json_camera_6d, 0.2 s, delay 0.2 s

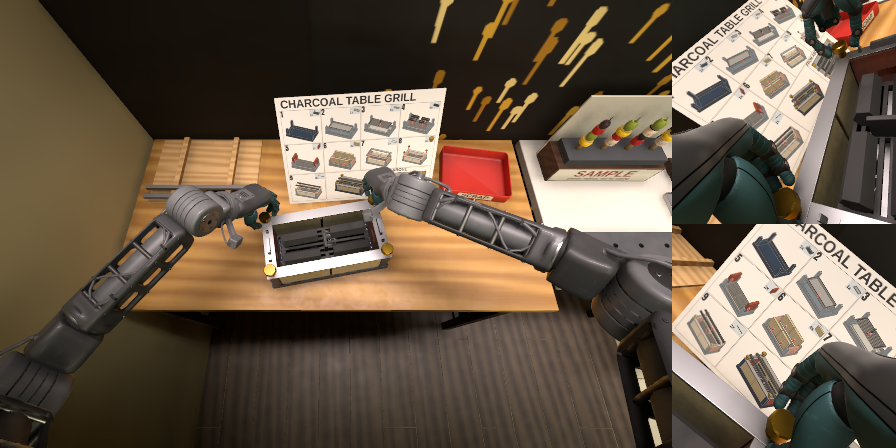R 96 -62 788, 0 39 92, -28 -89 37, 32, tips 15 23 124, 23 70 125, 6 71 126, -10 40 65. L -176 -16 766, 2 40 92, -59 75 -31, 32, tips 15 -23 125, 24 -70 126, 7 -70 125, -10 -41 65. Base. Head 1 66. Camera 824, 0 -40 -91
{"right": {"position": [0.096, -0.062, 0.788], "rotation": [-0.960, 0.259, -0.104, -0.279, -0.886, 0.371], "gripper": 0.032, "thumb": [0.015, 0.023, 0.124], "index": [0.023, 0.070, 0.125], "middle": [0.006, 0.071, 0.126], "ring": [-0.010, 0.040, 0.065]}, "left": {"position": [-0.176, -0.016, 0.766], "rotation": [0.807, 0.536, -0.248, -0.590, 0.745, -0.311], "gripper": 0.032, "thumb": [0.015, -0.023, 0.125], "index": [0.024, -0.070, 0.126], "middle": [0.007, -0.070, 0.125], "ring": [-0.010, -0.041, 0.065]}, "base": [0.000, 0.000, 0.000], "head": [0.011, 1.154]}

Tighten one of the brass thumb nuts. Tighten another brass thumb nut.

{"right": {"position": [0.097, -0.065, 0.788], "rotation": [-0.687, 0.667, -0.290, -0.727, -0.638, 0.255], "gripper": 0.032, "thumb": [0.015, 0.023, 0.124], "index": [0.023, 0.070, 0.125], "middle": [0.006, 0.071, 0.126], "ring": [-0.010, 0.040, 0.066]}, "left": {"position": [-0.176, -0.017, 0.766], "rotation": [0.994, 0.095, -0.046, -0.106, 0.920, -0.379], "gripper": 0.032, "thumb": [0.014, -0.023, 0.125], "index": [0.024, -0.070, 0.126], "middle": [0.007, -0.070, 0.125], "ring": [-0.010, -0.041, 0.066]}, "base": [0.000, 0.000, 0.000], "head": [0.013, 1.154]}
